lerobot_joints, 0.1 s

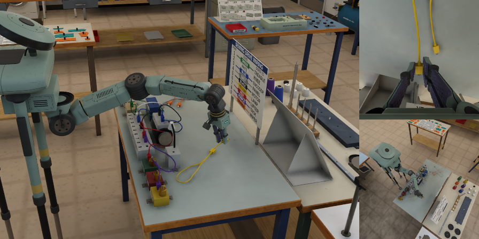R joints -10 111 102 52 -99 -88 -69, 917 -148 105, 24 14 -96, -48 88 1, 18. Torso joints 580. Base. Camera 446 -1637 1060, 16 86 -49, 98 -18 1
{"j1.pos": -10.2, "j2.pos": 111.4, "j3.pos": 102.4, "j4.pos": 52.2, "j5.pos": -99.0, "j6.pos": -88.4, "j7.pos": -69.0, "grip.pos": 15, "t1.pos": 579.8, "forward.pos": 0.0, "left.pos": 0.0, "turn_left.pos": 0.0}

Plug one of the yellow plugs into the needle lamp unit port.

{"j1.pos": -11.8, "j2.pos": 112.6, "j3.pos": 100.9, "j4.pos": 55.2, "j5.pos": -97.6, "j6.pos": -87.3, "j7.pos": -61.5, "grip.pos": 7, "t1.pos": 579.9, "forward.pos": -0.1, "left.pos": -0.1, "turn_left.pos": 0.0}
